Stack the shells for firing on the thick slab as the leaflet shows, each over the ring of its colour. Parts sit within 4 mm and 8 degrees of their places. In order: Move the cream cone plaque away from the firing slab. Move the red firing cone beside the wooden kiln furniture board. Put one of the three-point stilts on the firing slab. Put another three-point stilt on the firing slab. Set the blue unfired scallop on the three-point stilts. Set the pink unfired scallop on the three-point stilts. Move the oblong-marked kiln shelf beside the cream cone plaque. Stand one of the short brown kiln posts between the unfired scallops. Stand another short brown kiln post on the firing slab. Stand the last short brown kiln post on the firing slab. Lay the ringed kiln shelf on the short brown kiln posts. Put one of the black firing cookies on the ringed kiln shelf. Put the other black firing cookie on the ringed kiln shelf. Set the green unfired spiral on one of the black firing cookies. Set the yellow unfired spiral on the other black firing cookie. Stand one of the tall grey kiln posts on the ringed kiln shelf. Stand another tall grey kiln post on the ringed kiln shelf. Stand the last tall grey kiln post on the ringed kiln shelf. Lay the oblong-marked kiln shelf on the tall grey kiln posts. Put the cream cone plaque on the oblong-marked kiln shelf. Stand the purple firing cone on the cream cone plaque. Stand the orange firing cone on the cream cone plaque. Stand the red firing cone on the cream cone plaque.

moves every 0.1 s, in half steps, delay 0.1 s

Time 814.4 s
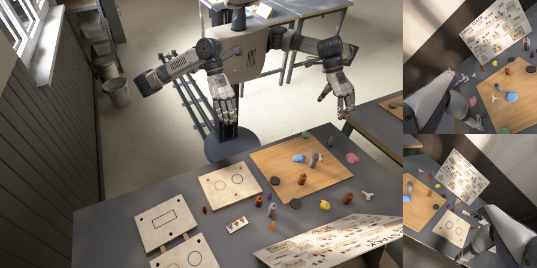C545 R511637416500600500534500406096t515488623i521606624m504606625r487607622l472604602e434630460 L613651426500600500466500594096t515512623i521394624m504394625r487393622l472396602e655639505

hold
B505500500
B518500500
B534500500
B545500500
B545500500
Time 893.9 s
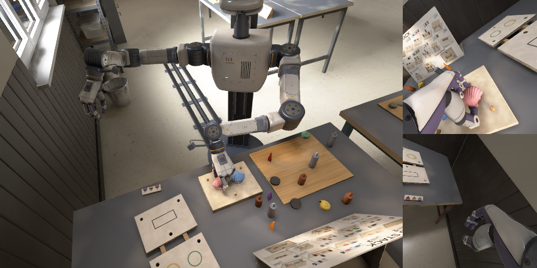C545 R381649440500600500457500410018t515530624i524563625m507564625r490541566l478539560e398637535 L502708385494599490460507591035t516487611i515419613m506456567r490458559l478460554e576661429

Lm500501504r500500502
Ll500500502
Lm500500502r500500502
L498500501500502496500r500500502
L498500501498504492500i500499500
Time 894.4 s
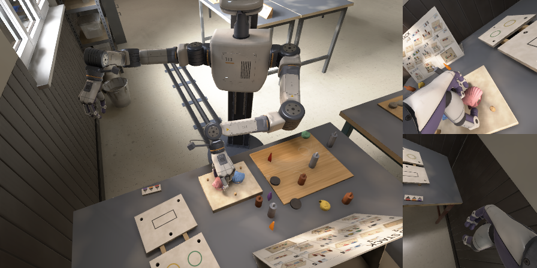C545 R381649440500600500457500410018t515530624i524563625m507564625r490541566l478539560e398637535 L502708385494599490460507591036t515488611i515419613m506456573r490459563l478461559e576661429

L497500499498504490500
L497500499498504490500r500501501
L497500499499504489500
L498500501499504489500r500501501
L498500501498504490500l501500501
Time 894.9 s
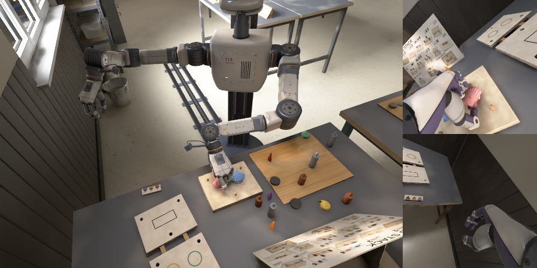C545 R381649440500600500457500410018t515530624i524563625m507564625r490541566l478539560e398637535 L501708385502599489464511593036t515488611i515418613m506456574r490460565l478461559e573660430

L498498501498504490500
L500498500498504490500
L500498500
hold
hold
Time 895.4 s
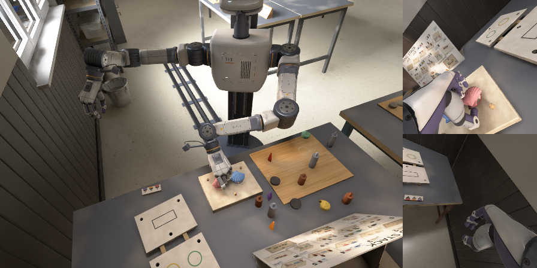C545 R381649440500600500457500410018t515530624i524563625m507564625r490541566l478539560e398637535 L501708385509599487468515593036t515488611i515418613m506456574r490460566l479461560e571659430

Lt501495495i501505495
hold
Li501505496
Lt500496499i500503499
Lt500495500i500505500
Li500505500
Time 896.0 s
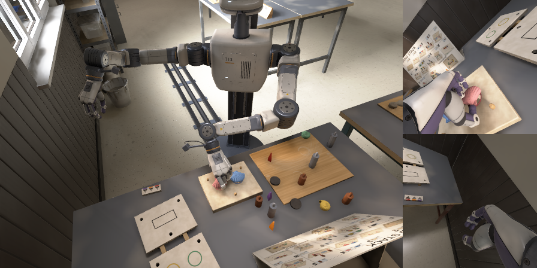C545 R381649440500600500457500410018t515530624i524563625m507564625r490541566l478539560e398637535 L501708385509599487468515593027t516482607i516424608m506456574r490460566l479461560e571659430

Lt501496500i501505500
Lt500501500i500501500
Lt500499499i500502499r500500499l500500499
Lt500498499i500503499m500500497r500500497l500500497
hold
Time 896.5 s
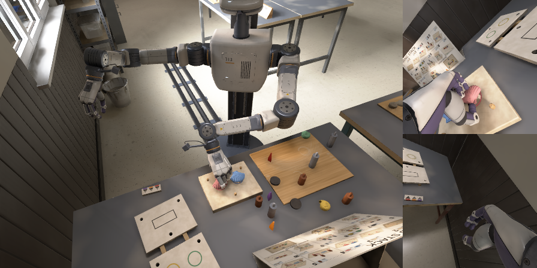C545 R381649440500600500457500410018t515530624i524563625m507564625r490541566l478539560e398637535 L501708385509599487468515593022t516480606i517429607m506456574r490460565l479461559e571658430

Lt501496499i501505499m500500497r500500497
Lm500500497r500500497l500500498
Lm500500497l500500498
L499502498t500496499m500500497r500499497l500500498
Lm500500497l500499498
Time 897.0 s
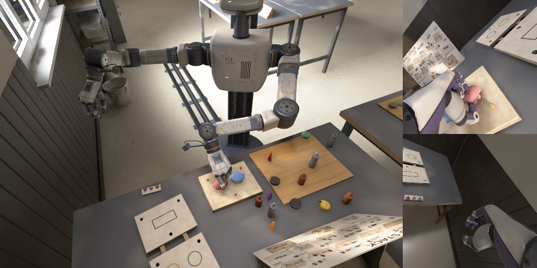C545 R381649440500600500457500410018t515530624i524563625m507564625r490541566l478539560e398637535 L501707385509599487468515593019t517478606i517432606m506456569r490460561l479461556e571658430

Lt500497499i500503500
L500502500t500498500i500502500
L500500500t500499500i500501500m500500501l500501500
Lt500503500i500498500r500500501l500501501
L500500500t500505500i500496500
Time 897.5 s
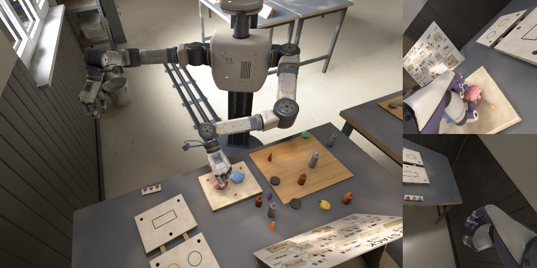C545 R381649440500600500457500410018t515530624i524563625m507564625r490541566l478539560e398637535 L501707385509599487468515593015t516475606i518433606m506456567r491459559l478460554e571658430

Lt499507500i499494500
L500502500t499510506i498488506m500500503r500500502l500500502
L500504500i498489506m500500505r499500503l501501502
Lt499506505m500500505r499500503l501501503
L500502500m500500504r500500503l500500502
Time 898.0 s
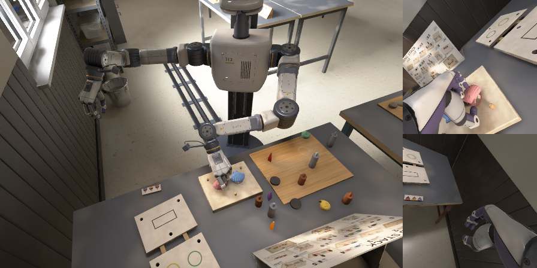C545 R381649440500600500457500410018t515530624i524563625m507564625r490541566l478539560e398637535 L501708385509599487468515593033t516486611i515420612m506456571r490459562l479461557e571659430

Lt501495495i501504496r500500504l500500503
Lt501495495
Lm500500501
Lt500497499i500503499
Lt500495499i500506499
hold
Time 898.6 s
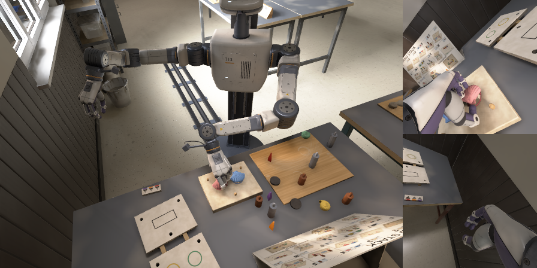C545 R381649440500600500457500410018t515530624i524563625m507564625r490541566l478539560e398637535 L501708385509599487468515593028t516482607i516424608m506456574r490459566l479461560e571659430

Li501505500
Lt500501500i500501500
Lt500498499i500502499m500500498r500500498l500499498
Li500502499m500500497r500500497l501500497
Lt501497499i501504499
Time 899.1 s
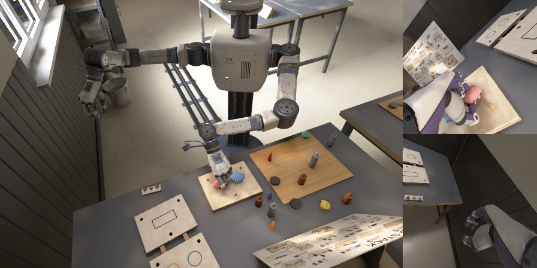C545 R381649440500600500457500410018t515530624i524563625m507564625r490541566l478539560e398637535 L501708385509599487468515593023t516480606i517428607m506456574r490459566l478461560e571659430

Lt501497500m500500497r500500497l501499497
Lm500500497r500500497l501500497
Lt500496500i500503500m500500497
Lt500496499i500503500m500500497r500500497l500500498
Lm500500497
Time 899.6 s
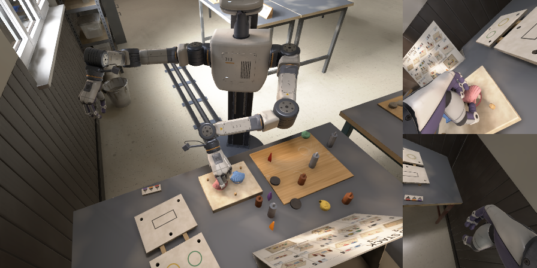C545 R381649440500600500457500410018t515530624i524563625m507564625r490541566l478539560e398637535 L501707385509599487468515593020t517478607i517431606m506456569r490459561l479461555e571659430

Lr500499498l500499499
Lm500499498l500499499
hold
Lt500499499i500501500
L500502500t500501500i500501500m500501501r500501500l500501501
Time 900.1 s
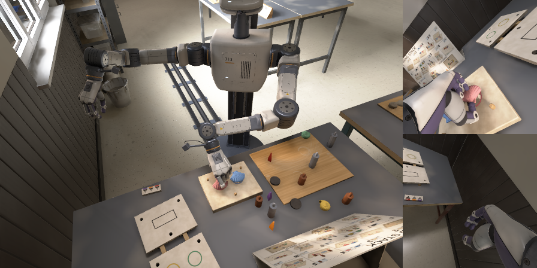C545 R381649440500600500457500410018t515530624i524563625m507564625r490541566l478539560e398637535 L501707385509599487468516593018t517477606i517431606m506456566r490459559l479460553e571658430

Lt500503500i500498500
Lt499505500i499496500
Lt499509504i498488505m500500502r500500502l500500501
L500504500t499509505i498486507m500500505r500500503l500500502
L500504500i498491505m500500506r500500504
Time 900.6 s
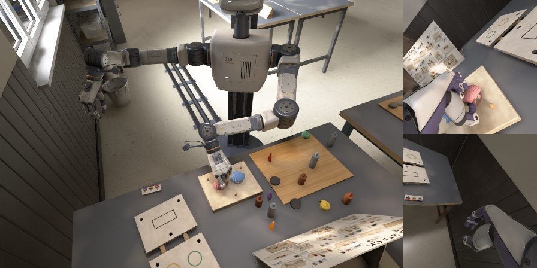C545 R381649440500600500457500410018t515530624i524563625m507564625r490541566l478539560e398638535 L501708385509599487468515593025t516482607i517427607m506456567r490460559l478461554e571659430

Lm500500505r500500504
Li500500501m500500503l501500502
Lt501494495i502505495m500500502r500500503l501500504
Li501503498
Li500500501
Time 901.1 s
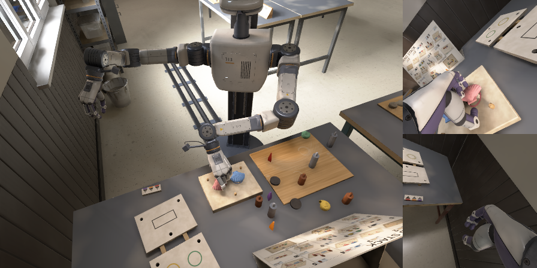C545 R381649440500600500457500410018t515530624i524563625m507564625r490541566l478539560e398637535 L501708385509599487468515593035t516487611i515418612m506457574r490460565l479461558e571659430

Lt500497499i499497503
Lt500495500
hold
hold
Lt501500500
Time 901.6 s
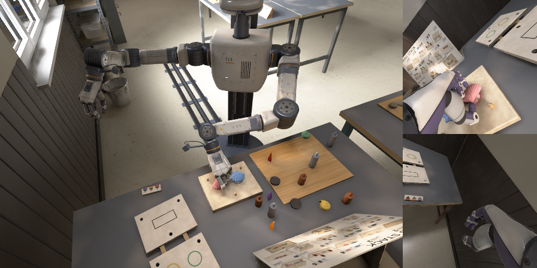C545 R381649440500600500457500410018t515530624i524563625m507564625r490541566l478539560e398637535 L501708385509599487468515593026t516479607i515418613m506457574r490460566l479461560e571659430

Lt500501499i501504499r500500499l500500499
Lt500499499i501507499m500500497r500500497l500500497
hold
Lt500496499i500505499m500500497r500500497
Lm500500497r500500497l501499498
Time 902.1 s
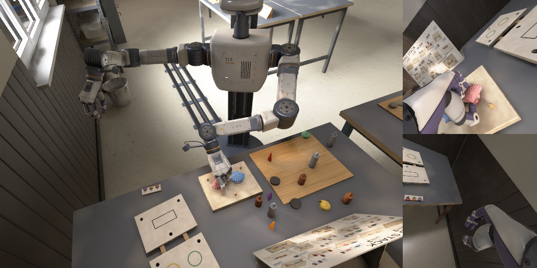C545 R381649440500600500457500410018t515530624i524563625m507564625r490541566l478539560e398637535 L501708385509599487468515593027t516480606i516420612m506457572r490460563l479461557e571659430

Lm500500497l501499498
Lm500500497r500500497l501499498
Lm500500497r500500497l500500498
hold
Lm500500497r500499497l500500498
L500494500
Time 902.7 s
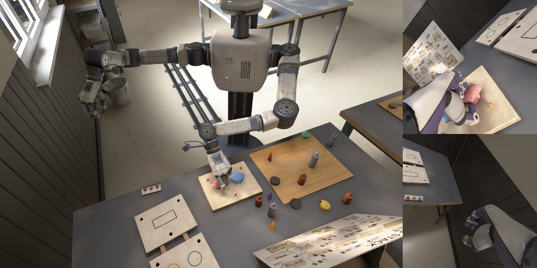C545 R381649440500600500457500410018t515530624i524563625m507564625r490541566l478539560e398637535 L501708385509599487468515593026t516480606i515420612m506456567r491460559l479460554e571659430

L500490500m500500497l500499498
L500490500
Lm500499498r499499499
hold
hold
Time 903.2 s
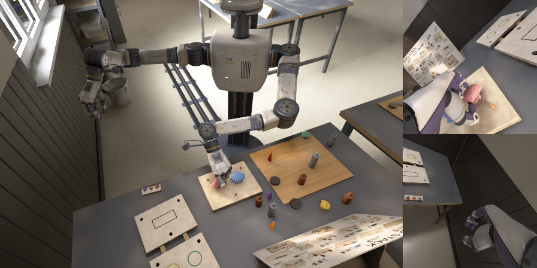C545 R381649440500600500457500410018t515530624i524563625m507564625r490541566l478539560e398637535 L501707385509599487468515593026t516480606i515420612m506456563r490458557l479459552e571658430

L502502499500504500500
L504502500498506501500t501497500m500499500r500499499l500499499
L505502502499506503500
L506502504500506504500
L504506503501506502500e516496497
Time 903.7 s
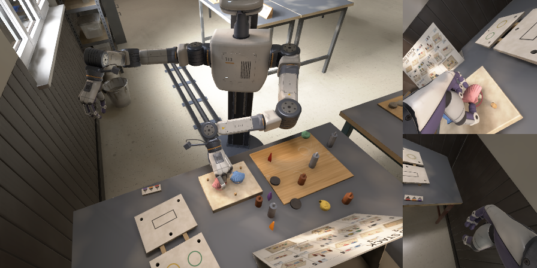C545 R381649440500600500457500410018t515530624i524563625m507564625r490541566l478539560e398637535 L502707385507599486471515594027t517480607i515421612m506455563r490458556l478458551e573659430

L503508501501504502500
L500506500
L500504500500502500500t500497499i500503499
Lt500499500i500501500
Lt500501500i500499502
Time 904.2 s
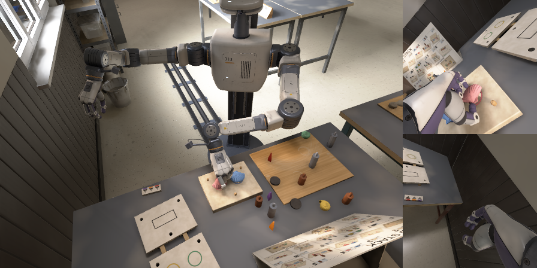C545 R381649440500600500457500410018t515530624i524563625m507564625r490541566l478539560e398637535 L502708386506599486474515595027t517480606i515420612m506455563r490457556l478458551e575658429

Lt500503502i500497505
hold
hold
Li500500501
hold
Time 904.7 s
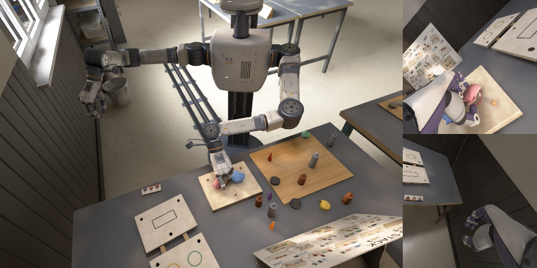C545 R381649440500600500457500410018t515530624i524563625m507564625r490541566l478539560e398637535 L502708385506599486474515595032t517482608i515417617m506455563r490457556l478458551e575658429

hold
hold
L500498500t499507508i500497506m500501504r500500503l500502503
L500494500t498508508i500495507m500502507r500501503l500501503
L500492500i500495505m500502507r500502507l500501503
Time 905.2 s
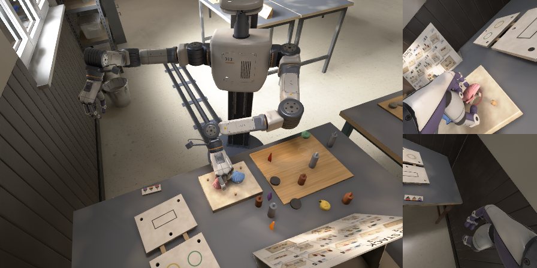C545 R381649440500600500457500410018t515530624i524563625m507564625r490541566l478539560e398637535 L502708385506599486474515595036t517486612i515414620m506455565r490458557l478459552e575658429

L500492500i500501498m500501507r500501504l501502505
L500492500t500501500i500504494m500500505r500501503l501502505
L500492500t500501500r500500502
Lr500500502
Lr500500502l500500502
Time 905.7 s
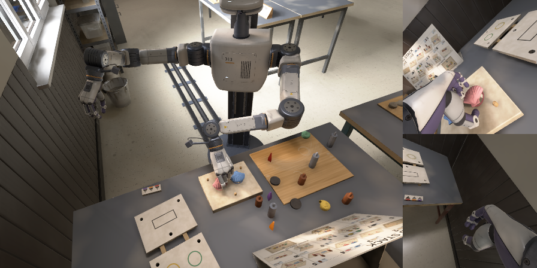C545 R381649440500600500457500410018t515530624i524563625m507564625r490541566l478539560e398637535 L502706385506599486474515595040t515491616i515416618m506457574r490459563l479461558e575657429

Lr500500502
Lr500500502
hold
L500488500
L500468500
L500440500
L501412502e503454492
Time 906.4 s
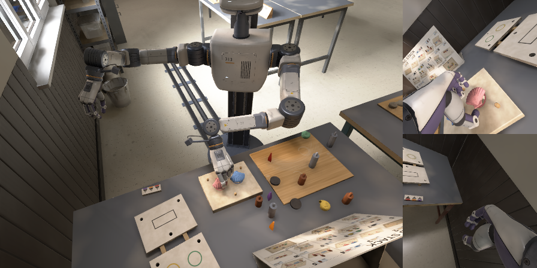C545 R381649440500600500457500410018t515530624i524563625m507564625r490541566l478539560e398637535 L502702385506599486474515595040t515491616i515416617m506457574r490459566l478461560e576656429

L500390500e503440492
L500382500e497438495
L500384500e496440497
L500388500e496426500
L500404500e495416503
